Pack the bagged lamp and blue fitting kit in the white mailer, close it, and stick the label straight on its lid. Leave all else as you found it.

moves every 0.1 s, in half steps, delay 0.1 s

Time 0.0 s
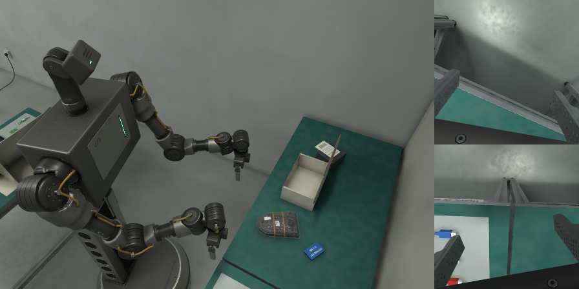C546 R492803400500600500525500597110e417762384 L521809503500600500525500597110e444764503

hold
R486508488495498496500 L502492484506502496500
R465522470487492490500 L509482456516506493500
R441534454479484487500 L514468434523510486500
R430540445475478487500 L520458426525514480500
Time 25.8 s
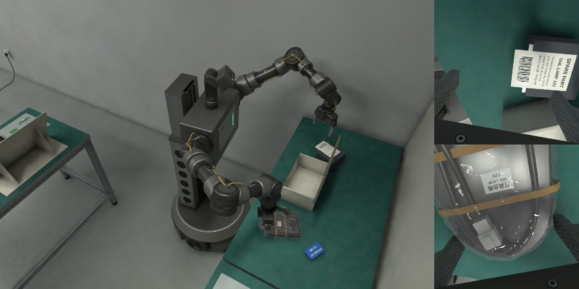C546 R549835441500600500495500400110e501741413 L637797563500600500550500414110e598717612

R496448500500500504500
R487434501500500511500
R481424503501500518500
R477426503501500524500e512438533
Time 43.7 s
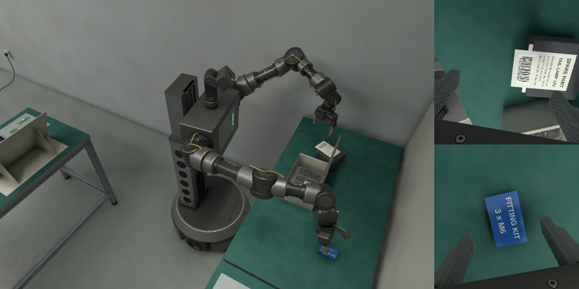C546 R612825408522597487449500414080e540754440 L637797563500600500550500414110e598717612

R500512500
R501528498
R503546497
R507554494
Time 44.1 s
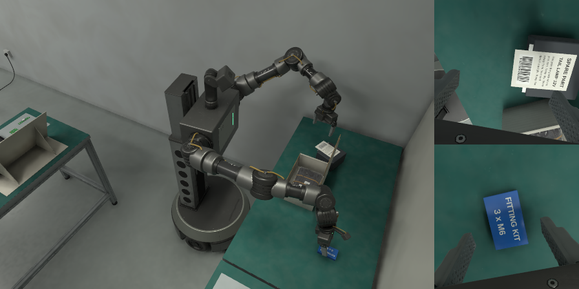C546 R613828408522597487449500414080e540755440 L637797563500600500550500414110e598717612

R509548495
R508534497
R505518498
hold
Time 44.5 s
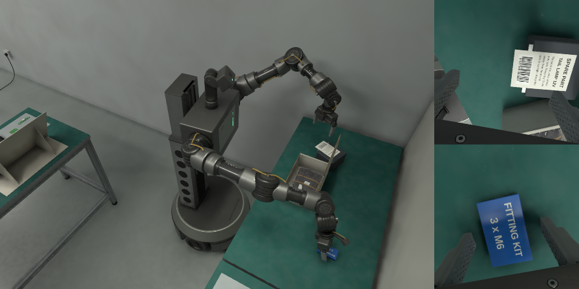C546 R614837407522597487449500414080e543762442 L637797563500600500550500414110e598717612

hold
R500498500498500499493
hold
R500498500500500500500
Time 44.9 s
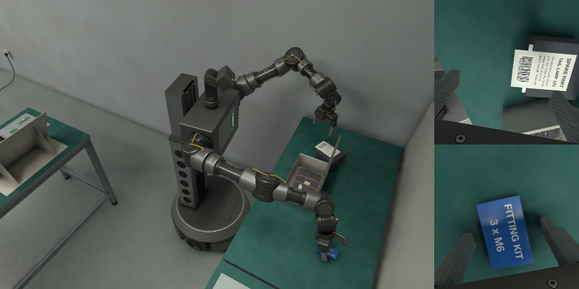C546 R614837407522597486449500414080e543763442 L637797563500600500550500414110e598717612

hold
R499500502500500500493
hold
R498500499500500500493
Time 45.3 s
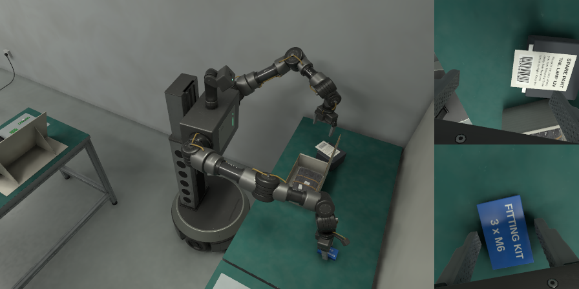C546 R614837407522597486449500414066e543762442 L637797563500600500550500414110e598717612

hold
R500500500500500500493
hold
R500500500500500500493
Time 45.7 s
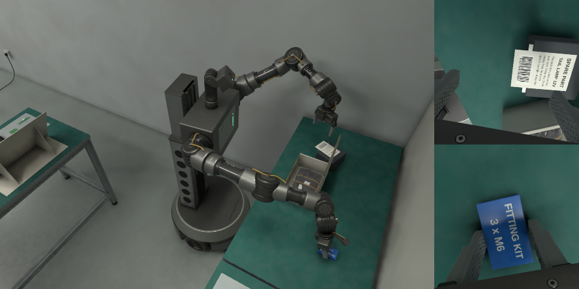C546 R614837407522597486449500414052e543762442 L637797563500600500550500414110e598717612

hold
R500500500500500500493
hold
R500500500500500500493
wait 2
R499484502
R499468502
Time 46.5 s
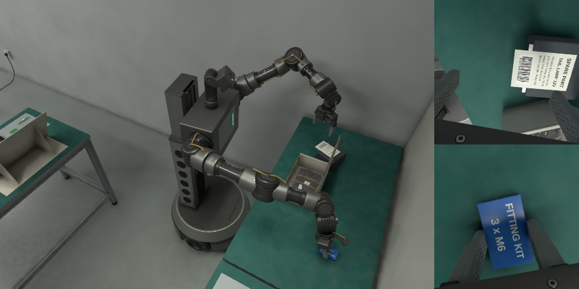C546 R614837407522597486449500414049e543762442 L637797563500600500550500414110e598717612

R494446504
R482438512
R459442526502498501500
R436454540502492501500e418446421
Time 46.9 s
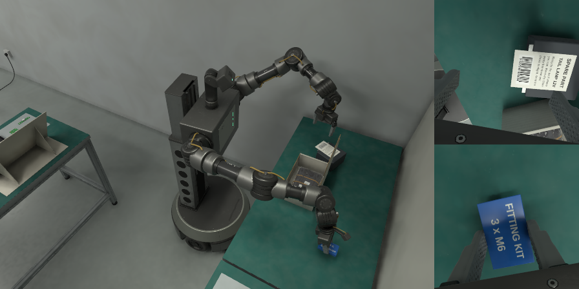C546 R612827409522596486449499414049e540756440 L637797563500600500550500414110e598717612

R418464551501480503500e407444422
R414470557502468505500e412442440
R415476558501460507500e423450455
R423478555501458507500
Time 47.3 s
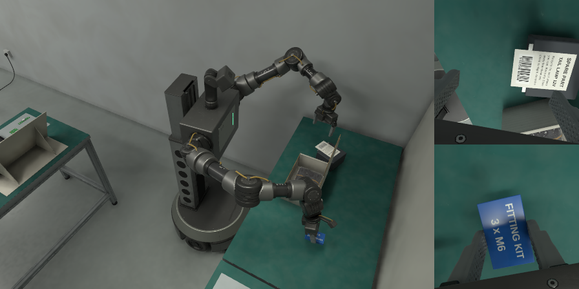C546 R597820419523597490463499407049e523745425 L637797563500600500550500414110e598717612

R431478556503458508500
R440476557503458508500
R449474566502456505500
R460472570502456505500e478468500
